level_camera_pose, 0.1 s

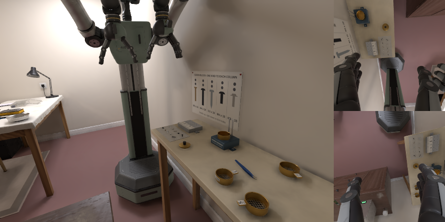R -215 -30 739, 0 100 0, 96 0 29, 126, tips 0 -75 145, 23 74 147, 0 74 147, -23 74 147. L -10 -41 784, 0 100 0, -96 0 -29, 126, tips 0 76 145, 23 -74 147, 0 -74 147, -23 -74 147. Base. Camera 385, -2 29 96, 100 6 0
R446492435500600500596500529126t500500500i500500500m500500500r500500500 L497490446500600500404500471126t500500500i500500500m500500500r500500500 B500500500

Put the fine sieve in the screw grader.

B502489517
